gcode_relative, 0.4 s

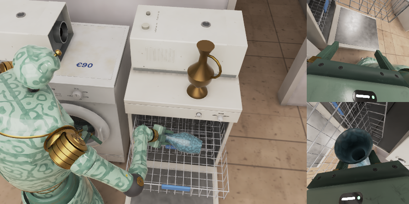R 606 -228 140, 74 -19 -65, 66 38 64, 50. L 284 22 23, 40 -68 -61, -78 -61 17, 110. Camera 17 -806 1420, 41 49 -77, 78 -63 1

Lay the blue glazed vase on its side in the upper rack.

T1 G91 G1 X6.3 Y-3.4 Z-64.8 A-7.8 B2.8 C7.6 S39.9
